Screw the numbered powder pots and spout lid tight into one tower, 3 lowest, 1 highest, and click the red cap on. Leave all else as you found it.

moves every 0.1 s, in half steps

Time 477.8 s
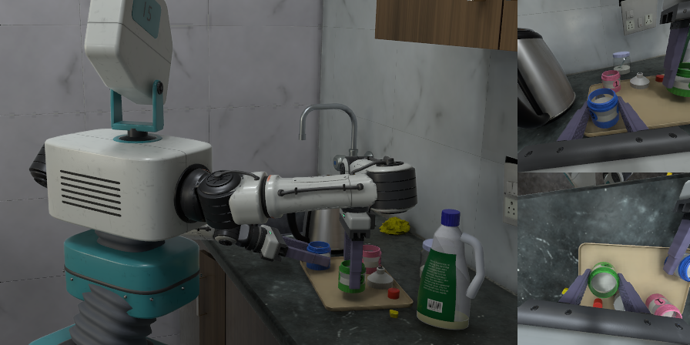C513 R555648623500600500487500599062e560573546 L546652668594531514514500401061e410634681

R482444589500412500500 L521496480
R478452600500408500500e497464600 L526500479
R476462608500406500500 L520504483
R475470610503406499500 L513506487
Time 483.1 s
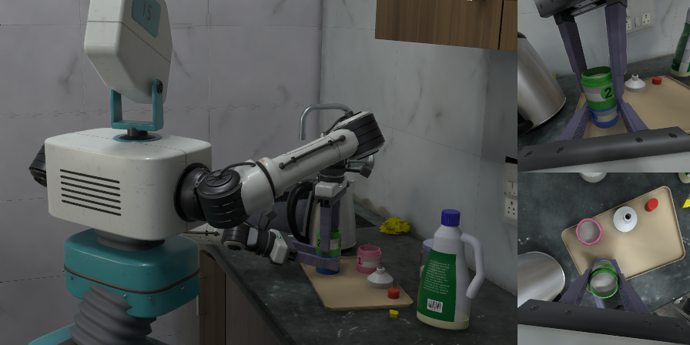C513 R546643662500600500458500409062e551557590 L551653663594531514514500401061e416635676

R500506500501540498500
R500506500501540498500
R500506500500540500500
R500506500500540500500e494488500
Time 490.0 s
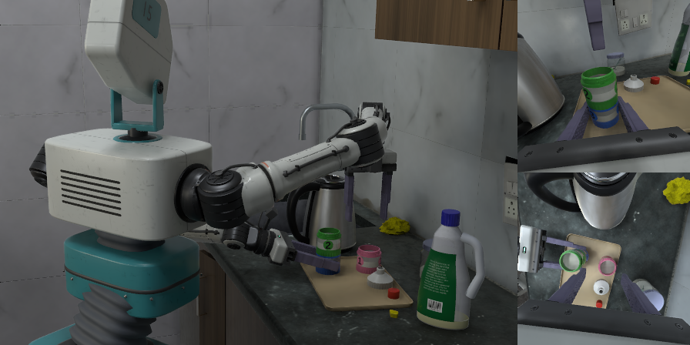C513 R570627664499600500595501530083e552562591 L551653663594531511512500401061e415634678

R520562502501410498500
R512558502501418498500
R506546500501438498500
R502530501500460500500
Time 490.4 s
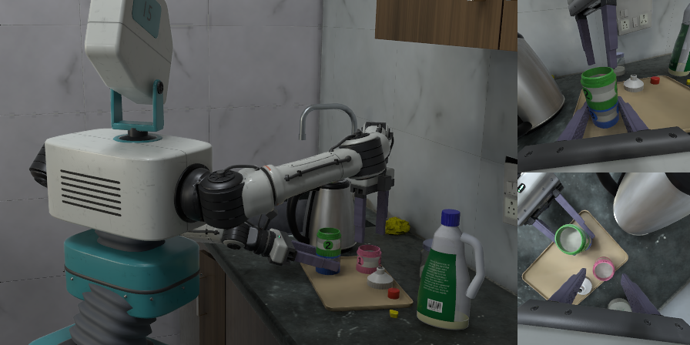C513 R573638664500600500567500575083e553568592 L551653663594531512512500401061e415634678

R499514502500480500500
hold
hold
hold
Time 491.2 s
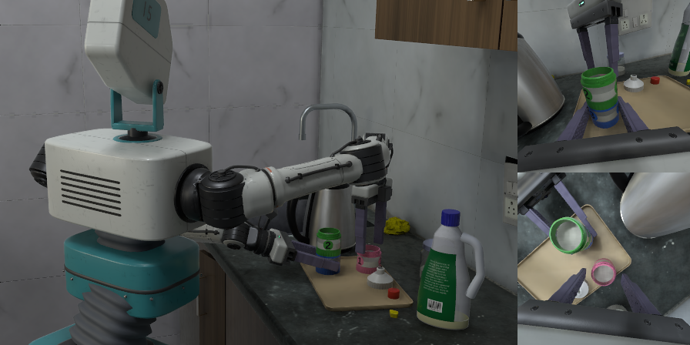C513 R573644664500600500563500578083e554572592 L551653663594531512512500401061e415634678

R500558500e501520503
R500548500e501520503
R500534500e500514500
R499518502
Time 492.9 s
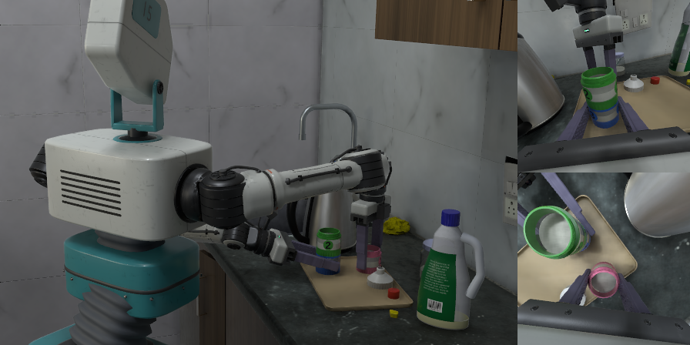C513 R573656664500600500562500579062e554576593 L551653663594531511512500401061e415634678

R500466500500464500500
R500442500500440500500
R500424500500418500500
R492416498500408500500e497464489
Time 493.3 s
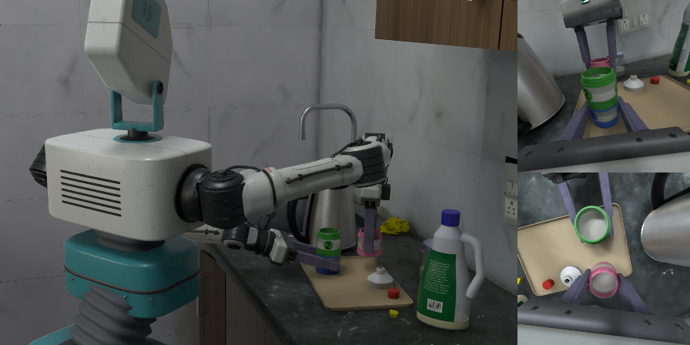C513 R572642664500600500516500599062e554573592 L551653663594531511512500401061e415634678

R482420492500404500500e499460485
R463430486500402500500e503468478
R447442483500404500500e505474472
R433456487500404500500e503480478
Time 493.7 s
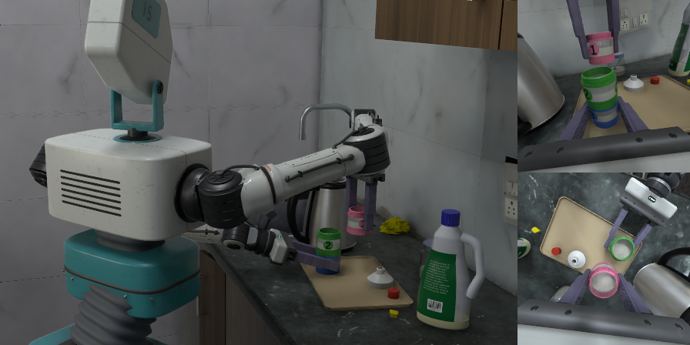C513 R565629662501600501453500588062e555565587 L551653663594531511512500401061e415634678

R425466492497404501500e499486491
R425484499497406501500e497494503
R431498505499410502500e498500508
R454508506499430502500
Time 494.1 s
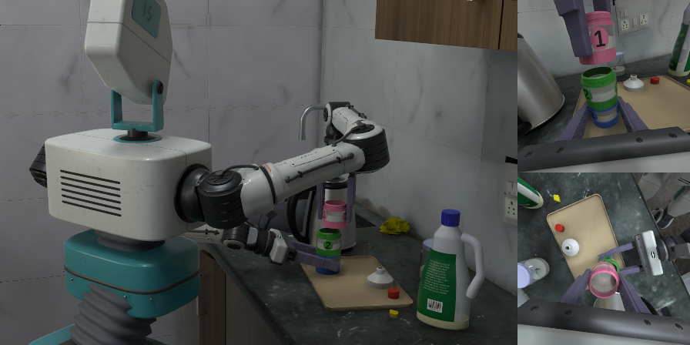C513 R549625661500600500407500537062e554563586 L551653663594531511512500401061e415634678

R477512505500454500500
R491510503500478500500
R497504501
hold
R500500500500500500500
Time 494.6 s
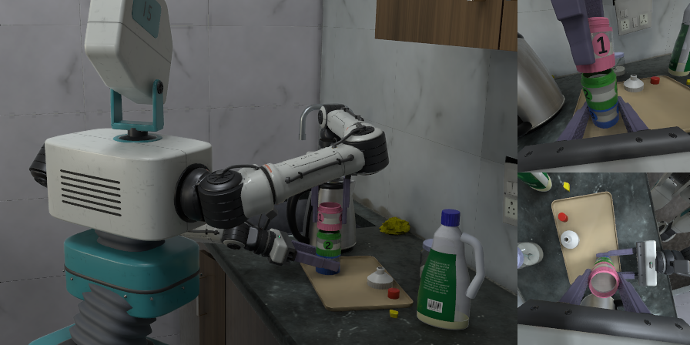C513 R546627662500600500401500516062e554565587 L551653663594531512512500401061e415634678

R500500500
R500504500500498500500
R503508499500494500500
R503514499500492500500
R500518500500490500500
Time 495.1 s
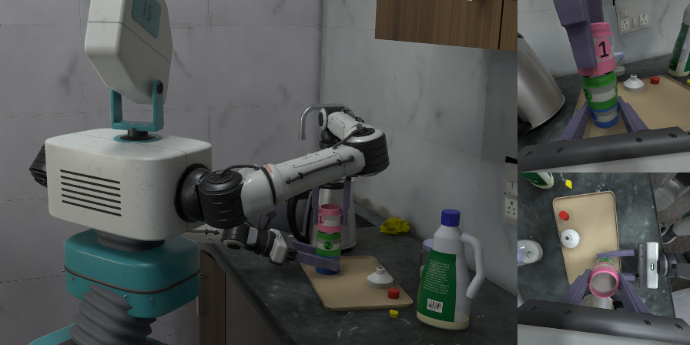C513 R546628662500600500401500512062e555565587 L551653663594531512512500401061e415634678

R500516500500490500500
R500510500500494500500
hold
hold
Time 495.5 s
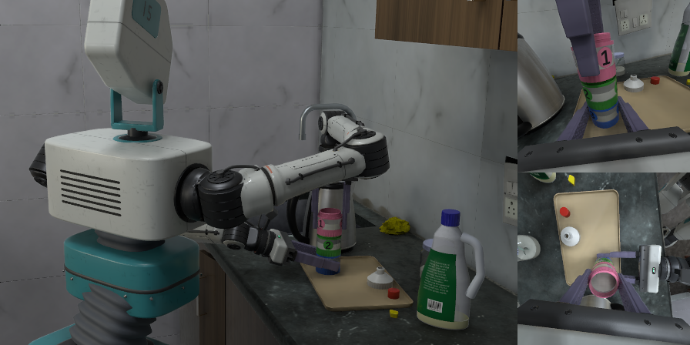C513 R546630662500600500400500507062e555567587 L551653663595531512512500401061e415634677

R502504501500546500500
R502504501500592500500e499492497
R502504501500610500500
R500504500500612500500e498490499
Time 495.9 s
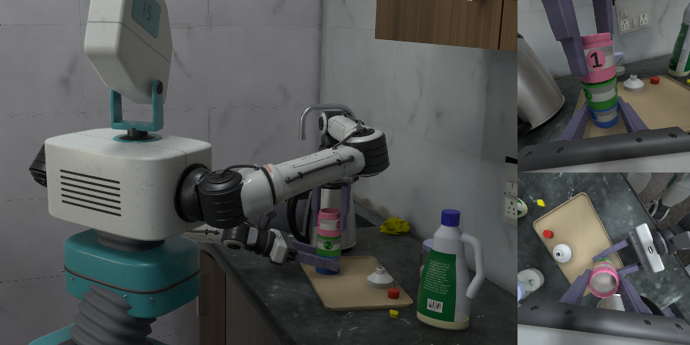C513 R546630662500600500412500548062e555566587 L551653663594531511512500401061e415634678

R502504501500612500500
R502504501500612500500e498492499
R502504501500614500500
R500504500501614498500e497486497
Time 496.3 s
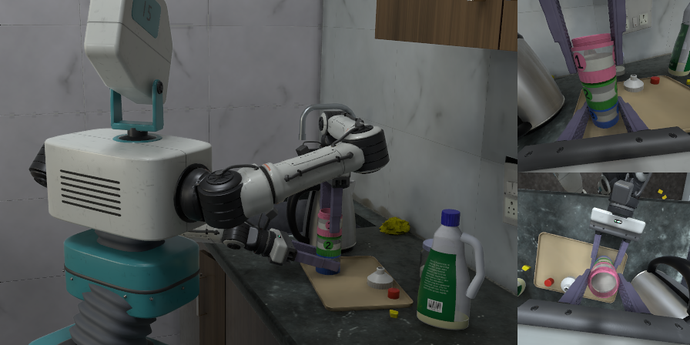C513 R546631662500600500477500597062e554564587 L551653663594531511512500401061e416634678

R500504500501612498500
R502504501500612500500
R503504499500612500500e498492499
R503504499500612500500
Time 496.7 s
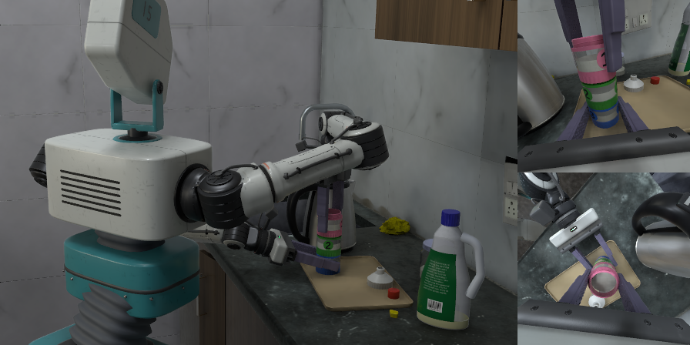C513 R546631662500600500565500576062e553562587 L551653663594531511512500401061e415634678

R501504498500612500500e496486499
R502504501500614500500
R500504500500612500500e496486501
R500504500500612500500
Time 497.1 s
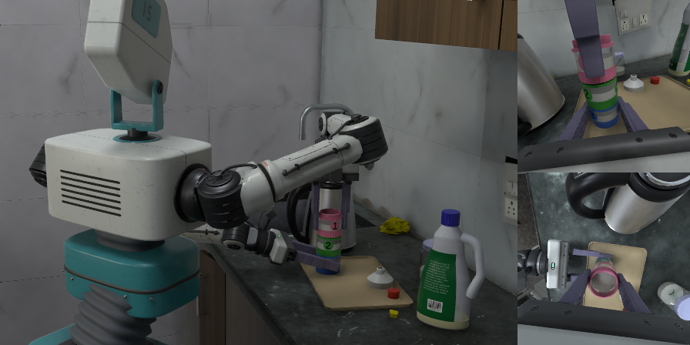C513 R546631662500600500600500502062e553559587 L551653663595531512512500401061e415634677

R501504498500612500500e496488501
R501504498500610500500
R500504500500610500500e494486500
R500504500500612500500
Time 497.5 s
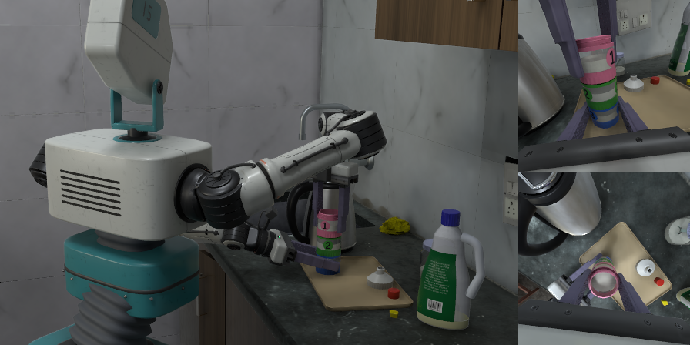C513 R546631662500600500568500427062e551556587 L551653663595530512512500401061e415634677

R500504500500612500500e493484502
R500504500500610500500
R500504500500610500500e491484501
R500504500500612500500
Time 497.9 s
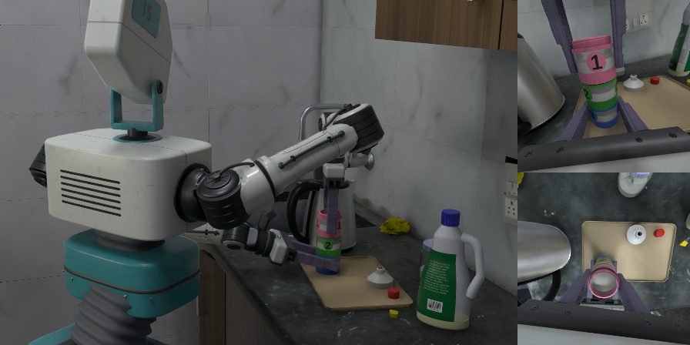C513 R546631662500600500491500400062e550553588 L551653663595530511512500401061e415634677

R500504500500612500500
R500504500500610500500
R500504500500610500500
R500504500500604500510
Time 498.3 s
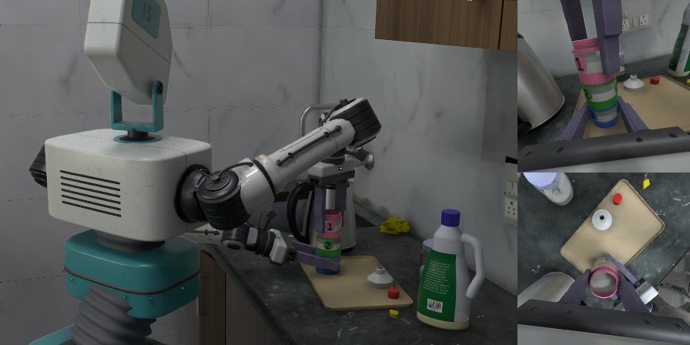C513 R546631662500600500420500440062e548550588 L551653663595530511512500401061e415634678

R500502500500564500500
R500500500500516500500
R500500500500458500500
R500498500500412500500
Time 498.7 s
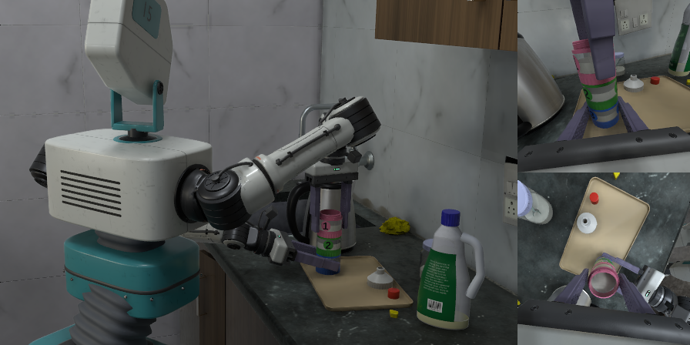C513 R546631662500600500412500452072e548550588 L551653663594531511512500401061e415634678

R500500500502392501500
R502500501502396501500e509514497
R500500500500434500500
hold
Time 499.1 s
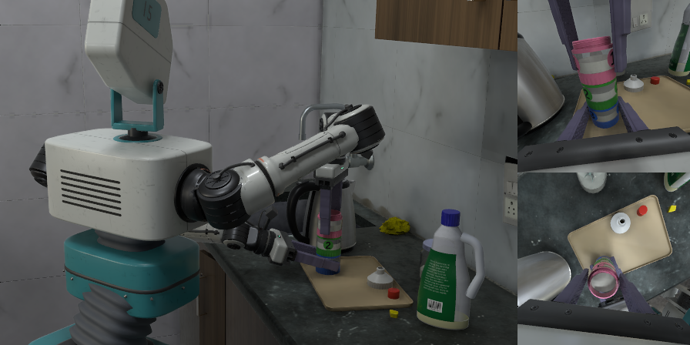C513 R546631662500600500462500408072e550553587 L551653663594531511512500401061e415634678

hold
R500500500500500500483
hold
hold
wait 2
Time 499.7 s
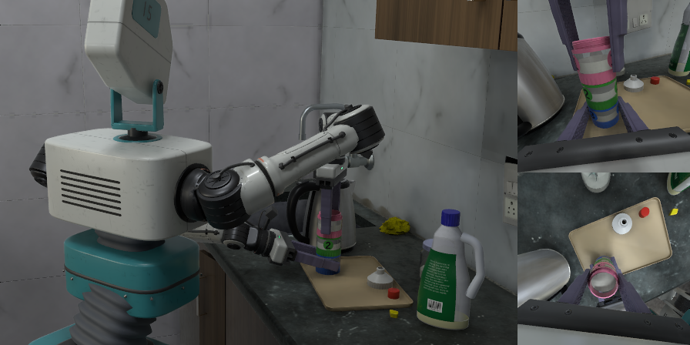C513 R546631662500600500463500407062e550554587 L551653663594531511512500401061e415634678

hold
R500500500500504500500
R500500500500528500492
R500500500500550500500
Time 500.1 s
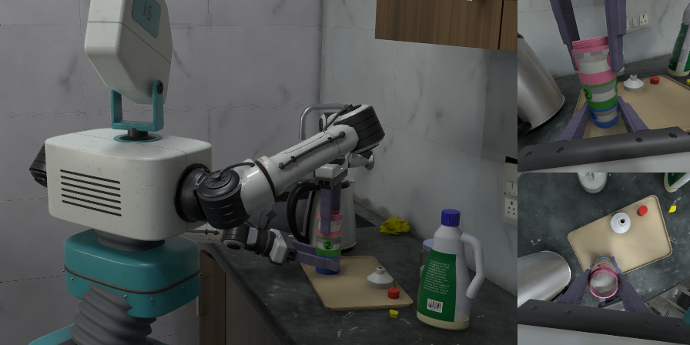C513 R546631662500600500456500410062e550553588 L551653663594531511512500401061e415634678

R500500500500546500500
R500500500500534500500
R500500500500528500500
R500500500500526500500e496490501
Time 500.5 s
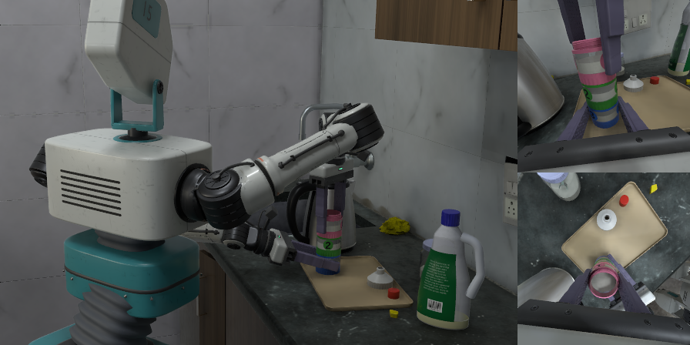C513 R546631662500600500432500426062e550553588 L551653663595531511511500401061e415634678

R500500500500528500500
R500500500500528500500 L500500500500496500500
R500500500500528500500
R500500500500500500500 L500500500500498500500
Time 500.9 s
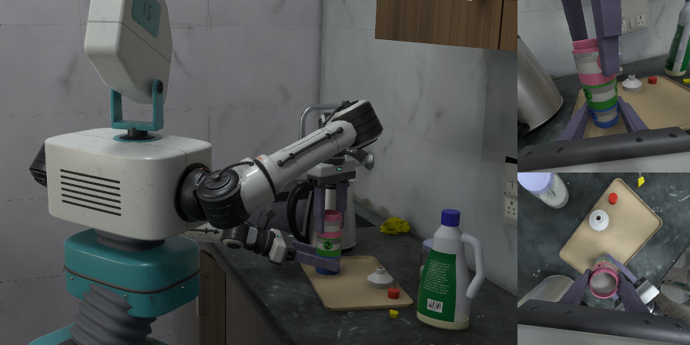C513 R546631662500600500423500436062e549551588 L551653662595531509509500400061e415632679

hold
hold
L500500500500498500500
hold
hold
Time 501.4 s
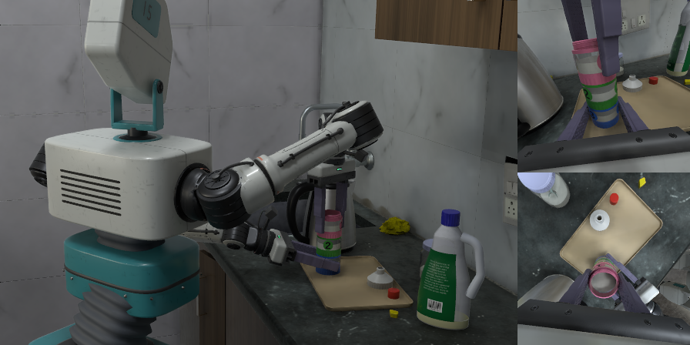C513 R546631662500600500424500435062e550552588 L551653662595531510511500401061e415634678

R500500500500508500500
R500500500500516500500
R500500500500518500500
R501500503500518500521
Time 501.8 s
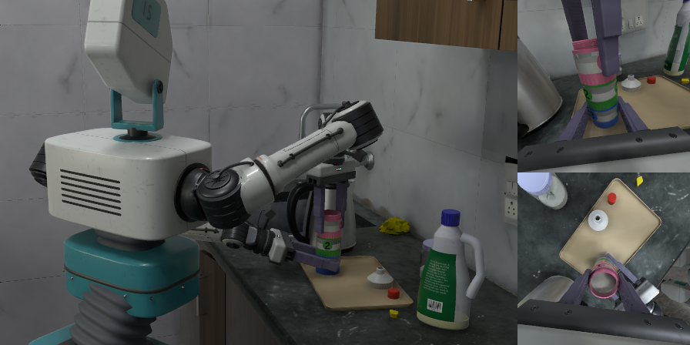C513 R546631662500600499422500438062e550552588 L551653662595530507507499400061e415632680

hold
hold
hold
hold
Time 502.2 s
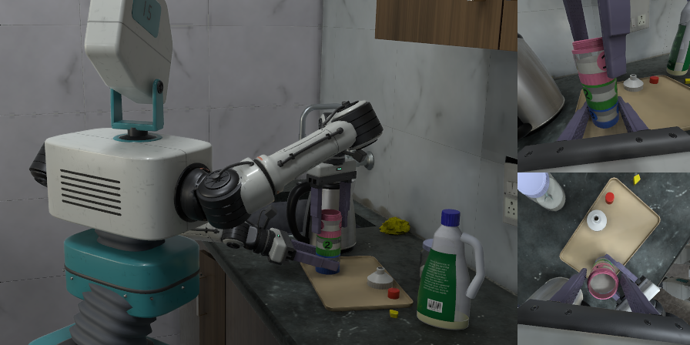C513 R546632662500600499419500441083e549552588 L551653663595530510511500401061e415633678

hold
L501500498500500500500
hold
hold
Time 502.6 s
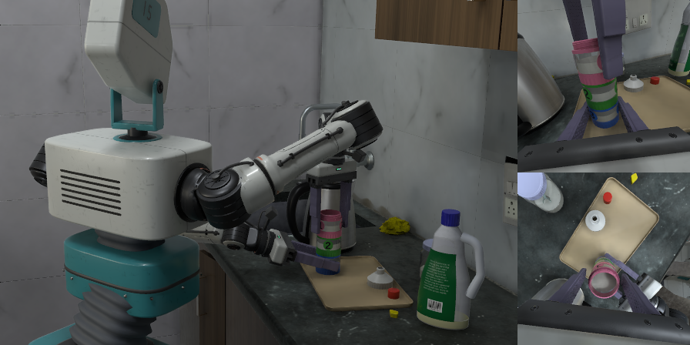C513 R546631662500600500418500443083e549552588 L551653663595530511512500401061e415634677

R500492500500484500500 L501500498500502500500
R500480500500464500500
R501466498500440500500e498492493
R501454498500418500500e498490493
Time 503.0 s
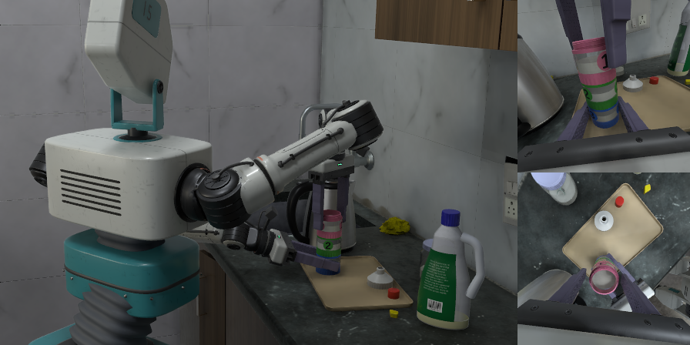C513 R546627662500600500435500424083e549551587 L551653662595530511511500401061e415634678

R503448499500408500500e500494494
R505450497500404500500e501498496
R511456493500402500500e503498490
R519462485500402500500e507502485 L500500500500502500500
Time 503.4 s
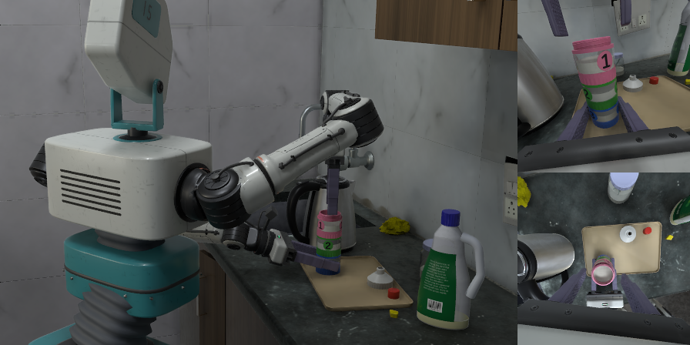C513 R547617661500600500502500400083e550550586 L551653662595530511511500401061e415634678

R530472478500404500500e511508478
R538484474500404500500e514512475
R541496471500404500500e515514473
R541506469501402498500e516516471
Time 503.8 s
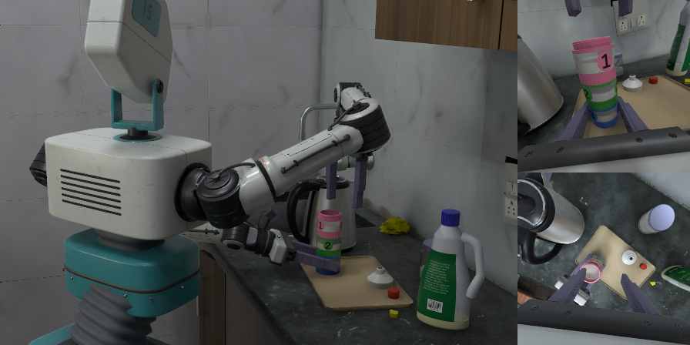C513 R555612656500600501568501426083e553552580 L551653662595530510510500401061e415633678

R541512471501402498500
R539518471499402497497
R538524472498404499497
R536526474500404500500e512520477
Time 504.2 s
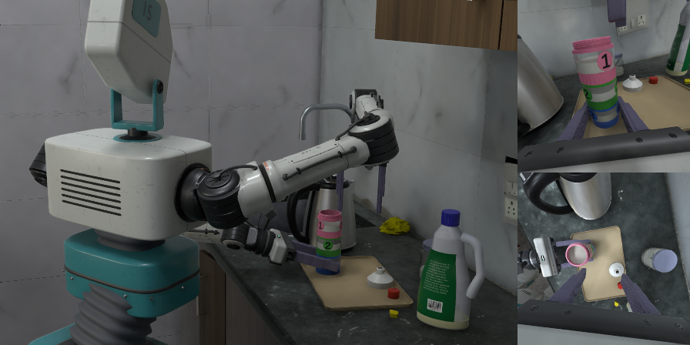C513 R564616649500600500600500491083e556558575 L551653662595530510510500401061e415633678

R535530476500402500497e510518476
R533532477501402498500e511522480
R530538480501404498500e511526480
R525542481501404498500e510524482
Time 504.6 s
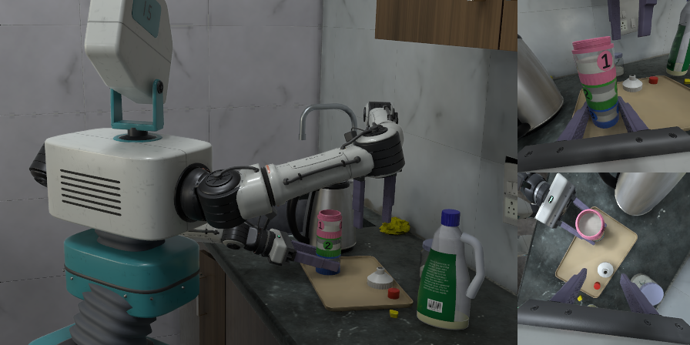C513 R571623644500600500580500560080e558563570 L551653662595530510510500401061e415633678

R522544484501402498500e509526486
R519546487500402500500e506524487
R514548490500404500500e505522491
R511546493501410498500e505522491
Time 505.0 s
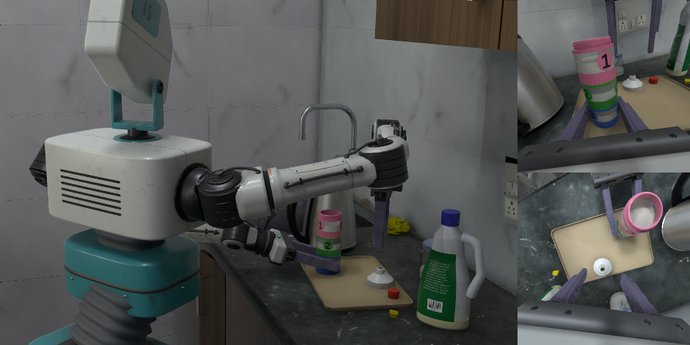C513 R575632641499600500528500596080e560568567 L551653662595530510510500401061e415633678

R506536496501430498500e504516495
R503524499500454500500
R501512498500476500500
hold
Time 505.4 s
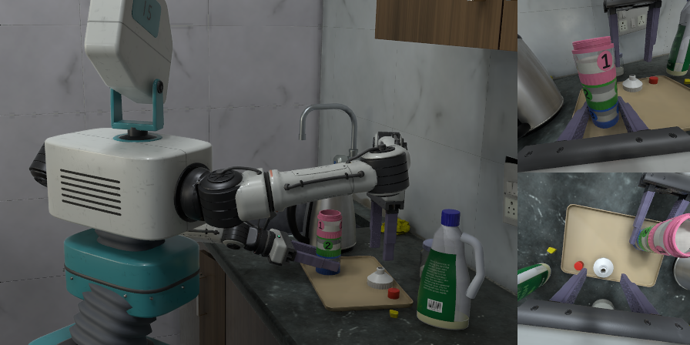C513 R576639640500600500481500598080e560570567 L551653662595530510510500401061e415633678

hold
hold
R502512501
R502528501
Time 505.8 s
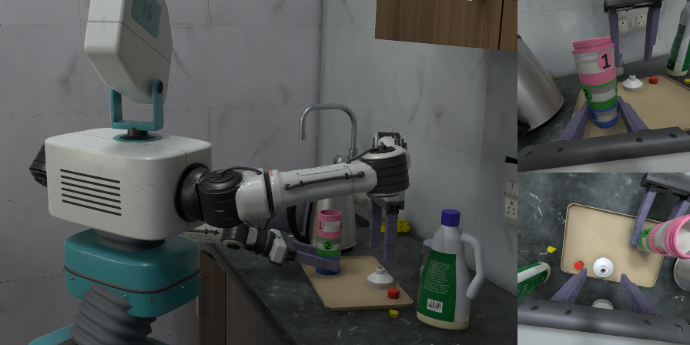C513 R576639640500600500481500598080e561571567 L551653662595530510510500401061e415633678

R500548500
R500562500
R500564500
R500558500
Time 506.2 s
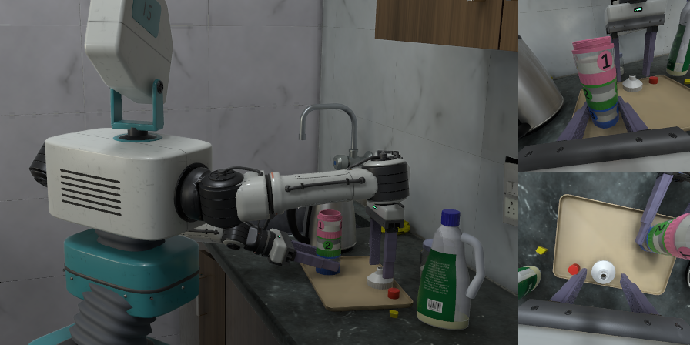C513 R576652640500600500481500598080e561576567 L551653662595530510510500401061e415633678

R500540500e501510504
R500520500e499498502
R500506500e500498500
R500502500
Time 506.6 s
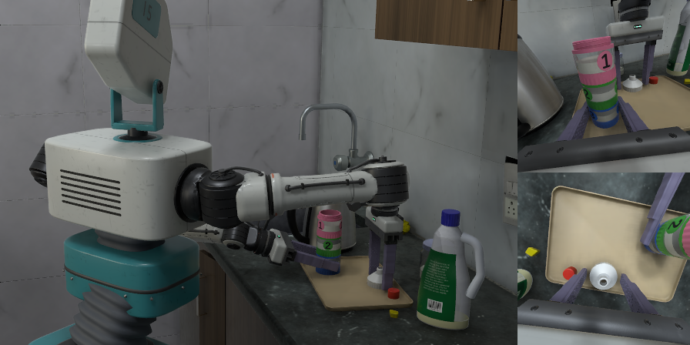C513 R576658640500600500481500598080e561577568 L551653662595530510510500401061e415633678

R500500500500500500475
hold
hold
R500500500
